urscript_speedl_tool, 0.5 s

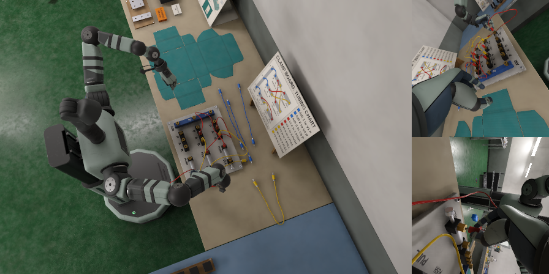R -116 1526 367, -28 73 63, -94 -9 -32, 3, tips 12 27 104, 14 48 105, 6 38 54, -8 36 48. L -241 1420 794, -1 100 0, -72 0 69, 13, tips 12 -22 104, 13 -57 106, 6 -37 62, -8 -34 55. Base. Camera 2408, -4 94 34, 100 4 0

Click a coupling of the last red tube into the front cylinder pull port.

speedl(in_tool([0.010, -0.005, 0.008, -0.29, 0.03, -0.29]), a=5) # right
rq_move(255) # right
set_thumb([0.001, 0.013, -0.007]) # right
set_index([0.002, -0.013, -0.008]) # right
set_middle([0.000, 0.000, -0.002]) # right
set_ring([0.000, 0.000, 0.000]) # right
speedl(in_tool([0.000, 0.001, 0.000, 0.00, 0.00, 0.00]), a=5) # left
rq_move(215) # left
set_thumb([0.000, 0.000, 0.000]) # left
set_index([0.000, 0.000, 0.000]) # left
set_middle([0.000, 0.000, 0.000]) # left
set_ring([0.000, 0.000, 0.000]) # left
set_base([0.000, 0.000, 0.000])
